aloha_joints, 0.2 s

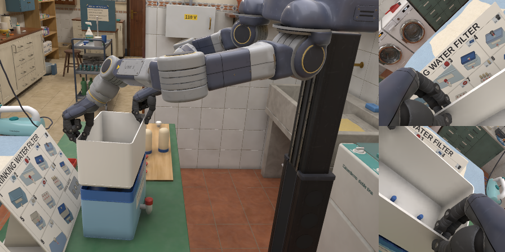R joints 43 69 -100 118 30 -88 85, 441 -120 321, 0 -1 -100, 99 -13 0, 0, tips 15 41 124, 23 53 125, 6 54 125, -10 43 56, -22 42 51. L joints 20 83 -99 74 53 -57 60, 621 47 326, 0 0 -100, -99 13 0, 0, tips 15 -41 124, 24 -53 125, 6 -53 125, -10 -43 56, -22 -42 51. Torso joints 820. Base. Camera 418 972 740, -11 -92 -37, -99 10 6
[0.349, 1.455, -1.730, 1.298, 0.933, -0.994, 1.048, 0.00, 0.015, -0.041, 0.124, 0.024, -0.053, 0.125, 0.006, -0.053, 0.125, -0.010, -0.043, 0.056, -0.022, -0.042, 0.051, 0.743, 1.205, -1.749, 2.059, 0.524, -1.535, 1.477, 0.00, 0.015, 0.041, 0.124, 0.023, 0.053, 0.125, 0.006, 0.054, 0.125, -0.010, 0.043, 0.056, -0.022, 0.042, 0.051, 0.820, 0.000, 0.000, 0.000]

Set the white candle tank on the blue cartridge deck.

[0.341, 1.429, -1.738, 1.288, 0.912, -0.979, 1.060, 0.00, 0.018, -0.059, 0.116, 0.021, -0.042, 0.120, 0.006, -0.044, 0.121, -0.010, -0.043, 0.056, -0.022, -0.042, 0.051, 0.756, 1.184, -1.781, 2.046, 0.488, -1.508, 1.481, 0.00, 0.020, 0.062, 0.115, 0.021, 0.045, 0.122, 0.006, 0.045, 0.120, -0.010, 0.042, 0.056, -0.021, 0.042, 0.051, 0.820, 0.000, 0.000, 0.000]
